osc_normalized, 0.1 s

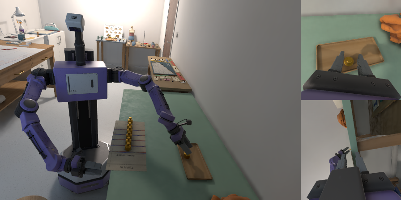R 698 24 1, 45 89 0, 0 0 -100, 30. L 749 491 65, 45 54 -71, 77 -64 0, 42. Base. Camera 1341 -47 715, -81 38 -45, 37 92 11

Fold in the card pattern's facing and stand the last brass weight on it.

[0.000, 0.000, 0.000, 0.000, 0.000, 0.000, 0.36, 0.002, 0.001, -0.009, 0.000, 0.000, 0.000, 0.11, 0.000, 0.000, 0.000]
